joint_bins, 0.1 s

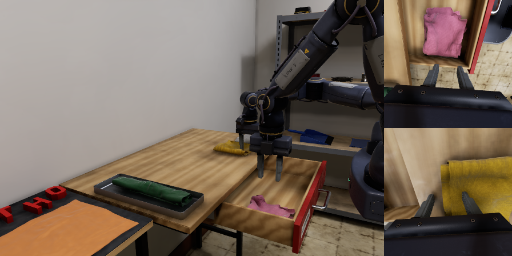R joints 23 76 64 70 -82 85 -45, 587 -137 816, -2 0 -100, 100 -3 -2, 62. L joints 6 21 2 120 -32 42 -68, 379 248 876, 0 0 -100, -100 -2 0, 40. Torso joints 489. Base. Camera 147 1035 1219, 52 -82 -24, -85 -53 -3

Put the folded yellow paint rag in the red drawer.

127 128 127 132 128 127 133 143 128 128 128 128 128 128 128 93 128 128 128 128
